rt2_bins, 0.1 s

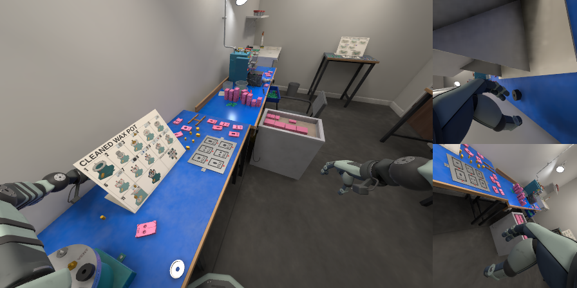R 443 -363 1028, 0 -1 -100, 98 17 0, 65, tips 13 1 105, 20 78 106, 6 78 106, -8 34 56. L 523 586 860, 51 34 -79, -63 77 -7, 44, tips 13 -11 105, 20 -68 105, 5 -68 105, -9 -34 56. Base. Camera 137 8 1451, 74 6 -67, 8 -100 0

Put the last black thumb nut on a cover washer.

0 128 128 128 128 128 128 50 128 128 128 128 128 128 128 128 128 128 128 128 135 126 126 128 128 128 117 128 128 128 128 128 128 128 128 128 128 128 128 128 128 128
